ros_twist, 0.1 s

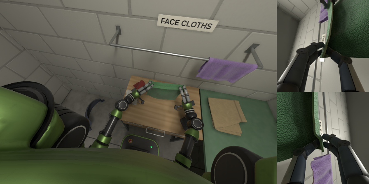R 485 -172 1110, 59 52 62, -73 0 69, 0, tips 0 -10 146, 12 7 148, -12 4 146. L 471 26 1104, 53 -69 49, 68 0 -73, 0, tips 0 9 146, 12 -5 148, -12 -2 147. Base. Head 14 60. Camera 96 16 1638, 49 12 -87, 24 -97 0

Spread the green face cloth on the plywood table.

right_twist: {linear: {x: 0.028, y: 0.068, z: -0.026}, angular: {x: 0.14, y: 0.16, z: -0.13}}
right_gripper: {position: 0.000}
right_thumb: {thumb_x: 0.000, thumb_y: 0.000, thumb_z: 0.000}
right_index: {index_x: 0.000, index_y: 0.000, index_z: 0.000}
right_middle: {middle_x: 0.000, middle_y: 0.000, middle_z: 0.000}
left_twist: {linear: {x: 0.059, y: 0.063, z: -0.016}, angular: {x: -0.07, y: 0.03, z: 0.00}}
left_gripper: {position: 0.000}
left_thumb: {thumb_x: 0.000, thumb_y: 0.000, thumb_z: 0.000}
left_index: {index_x: 0.000, index_y: 0.000, index_z: 0.000}
left_middle: {middle_x: 0.000, middle_y: 0.000, middle_z: 0.000}
cmd_vel: {linear: {x: 0.000, y: 0.000}, angular: {z: 0.00}}
head: {pan: 0.00, tilt: 0.00}
